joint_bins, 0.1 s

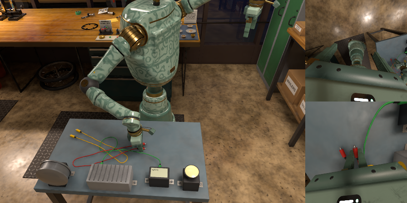R joints -33 50 22 106 83 -88 -10, 259 -502 38, 13 7 -99, 56 -83 2, 12. L joints 126 20 -106 70 161 -120 88, 511 133 477, 0 0 -100, 0 -100 0, 110. Torso joints 435. Base. Camera 723 -1021 937, -45 61 -65, 83 56 -4

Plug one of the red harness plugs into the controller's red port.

124 127 133 130 128 127 142 1 128 128 128 128 128 128 128 255 128 128 128 128
